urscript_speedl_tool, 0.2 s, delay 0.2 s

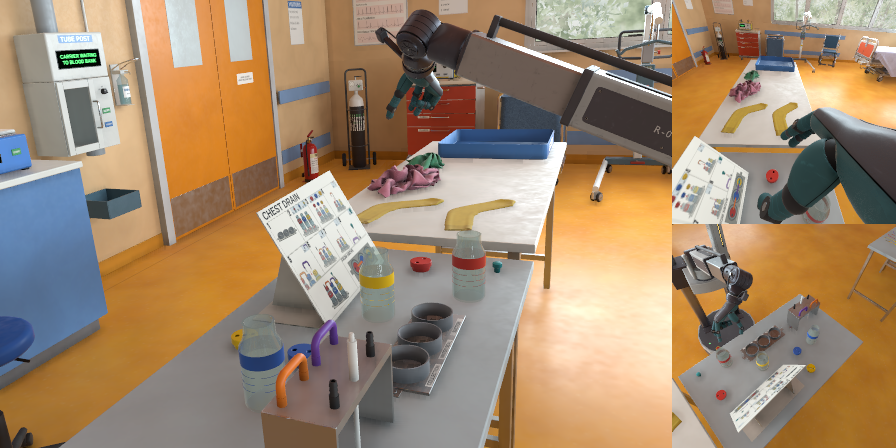R 140 160 1324, -41 83 37, 68 1 74, 74, tips 15 4 122, 24 93 122, 6 92 123, -9 31 78, -19 33 70. Base. Camera 1374, -2 30 95, 100 6 0

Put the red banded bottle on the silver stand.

speedl(in_tool([-0.057, 0.010, 0.041, 0.23, -0.25, -0.63]), a=5)
rq_move(49)
set_thumb([0.000, 0.000, 0.000])
set_index([0.000, 0.000, 0.000])
set_middle([0.000, 0.000, 0.000])
set_ring([0.000, 0.000, 0.000])
set_little([0.000, 0.000, 0.000])
set_base([0.000, 0.000, 0.00])
